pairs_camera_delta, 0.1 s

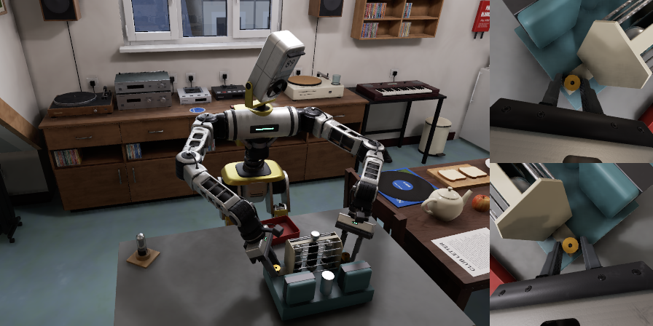R 89 315 1079, 47 83 30, -24 45 -86, 32. L 320 289 1135, -29 96 3, -83 -27 49, 32. Base. Camera 856, 1 -88 -47

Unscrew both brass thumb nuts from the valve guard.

R: position x=+0 y=+0 z=+1 rotation rx=-0.2 ry=+15.5 rz=+8.2 | L: position x=+0 y=+1 z=+0 rotation rx=+0.2 ry=+15.6 rz=+8.0 | base forward=+0 left=+0 turn_left=+0.0
